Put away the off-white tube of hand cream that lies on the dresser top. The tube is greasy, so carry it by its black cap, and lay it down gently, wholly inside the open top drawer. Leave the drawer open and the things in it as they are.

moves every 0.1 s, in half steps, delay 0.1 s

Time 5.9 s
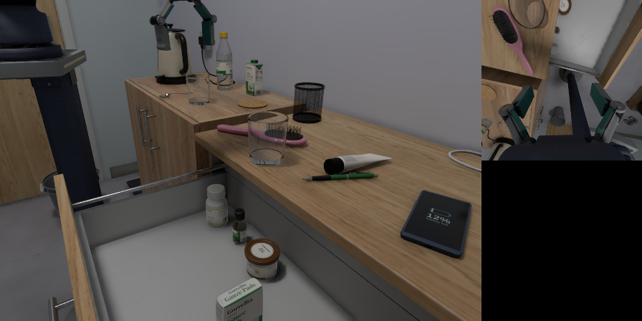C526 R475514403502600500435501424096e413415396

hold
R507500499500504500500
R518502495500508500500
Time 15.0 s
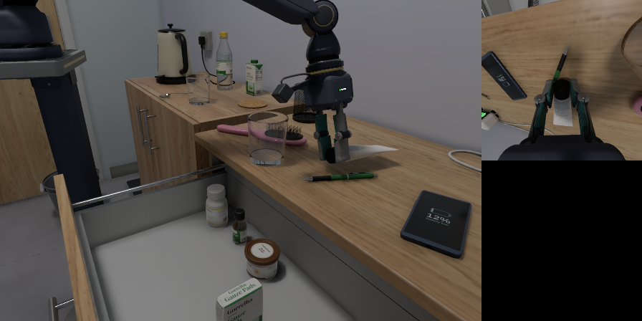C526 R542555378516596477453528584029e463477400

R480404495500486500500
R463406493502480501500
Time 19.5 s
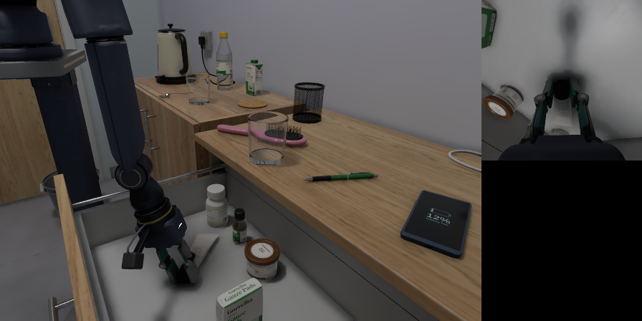C526 R472613361528596498406528519029e447484370

R500504500500500500515
hold
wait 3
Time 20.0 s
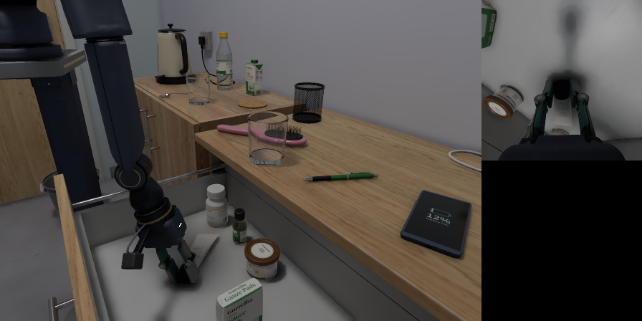C526 R472613361528596498406528519029e446484369

R497504501
hold
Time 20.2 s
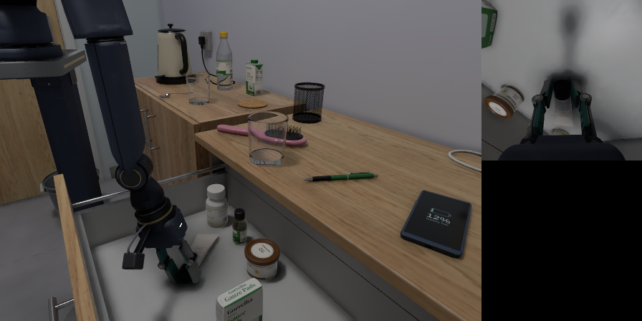C526 R473613361528596498406528519038e447485370

hold
R500498500
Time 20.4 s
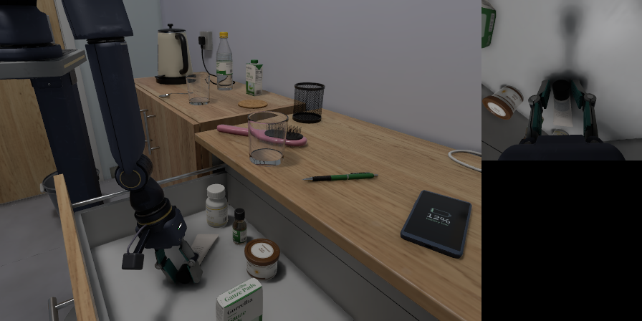C526 R472613361528596498406528519043e447485370

R500488500
R500474500
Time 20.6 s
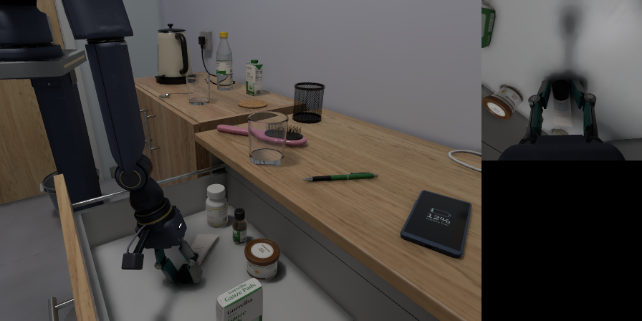C526 R472613361528596498406528519043e447485370

R498456499
R498438499
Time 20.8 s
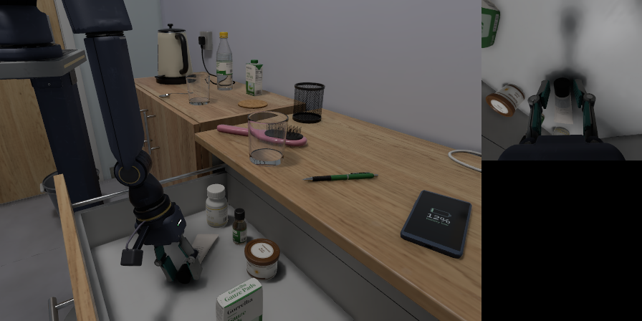C526 R472609361528596498406528519044e446479370

R497418501
R495402502502500501540
